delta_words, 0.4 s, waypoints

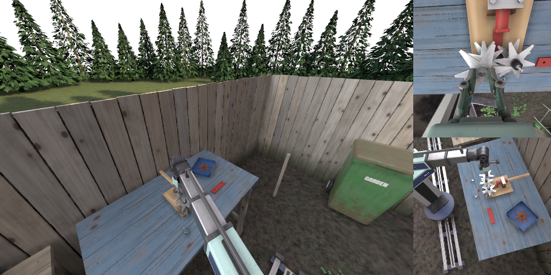R -147 680 557, -1 100 0, 69 1 72, 25. Base. Camera 840, 0 48 88, 100 0 0

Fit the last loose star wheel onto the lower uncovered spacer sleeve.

R right 12 tipaway 0 close 25 B500500500
